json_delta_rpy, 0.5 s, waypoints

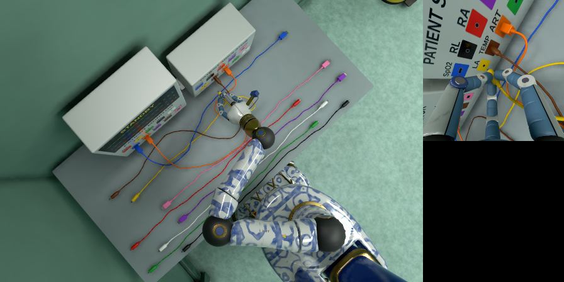R 614 -74 91, 82 -6 -57, -57 4 -82, 7, tips 0 -10 145, 12 3 145, -12 3 145. Base. Camera 454 125 1274, 6 -5 -100, -66 -75 0

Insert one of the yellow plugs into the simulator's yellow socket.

{"arm": {"position": {"x": 29.4, "y": 20.1, "z": -33.0}, "rotation": {"roll": 0.7, "pitch": -0.1, "yaw": 5.9}, "grip": 0.00, "thumb": {"thumb_x": 0.0, "thumb_y": 0.6, "thumb_z": -0.2}, "index": {"index_x": -12.8, "index_y": -1.3, "index_z": -6.0}, "middle": {"middle_x": 12.9, "middle_y": -2.1, "middle_z": -6.0}}}
